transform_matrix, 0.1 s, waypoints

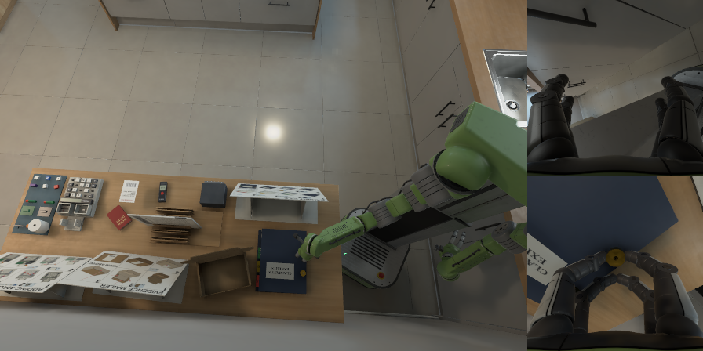R 364 -400 820, 0 0 -100, -98 21 0, 21, tips 18 -17 146, 18 20 146, -18 8 142, -18 -4 142. L -102 224 698, -81 13 -57, 58 -2 -82, 126, tips 19 74 147, 18 -74 146, -18 -74 147, -18 74 147. Base. Camera 596 -492 2199, -31 -19 -93, -52 85 0
right matrix: -0.208 -0.978 0.000 0.364 -0.978 0.208 0.000 -0.400 0.000 0.000 -1.000 0.820; gripper: 0.021; thumb: 0.018 -0.017 0.146; index: 0.018 0.020 0.146; middle: -0.018 0.008 0.142; ring: -0.018 -0.004 0.142
left matrix: 0.118 0.575 -0.810 -0.102 0.991 -0.023 0.128 0.224 0.056 -0.818 -0.573 0.698; gripper: 0.126; thumb: 0.019 0.074 0.147; index: 0.018 -0.074 0.146; middle: -0.018 -0.074 0.147; ring: -0.018 0.074 0.147
base: 0.000 0.000 0.000

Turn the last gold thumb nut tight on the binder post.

right matrix: -0.340 -0.941 0.000 0.367 -0.941 0.340 0.000 -0.401 0.000 0.000 -1.000 0.820; gripper: 0.006; thumb: 0.018 -0.011 0.144; index: 0.018 0.009 0.143; middle: -0.018 0.011 0.143; ring: -0.018 -0.007 0.143
left matrix: 0.118 0.575 -0.810 -0.102 0.992 -0.023 0.128 0.225 0.055 -0.818 -0.573 0.698; thumb: 0.018 0.074 0.147; ring: -0.018 0.074 0.146
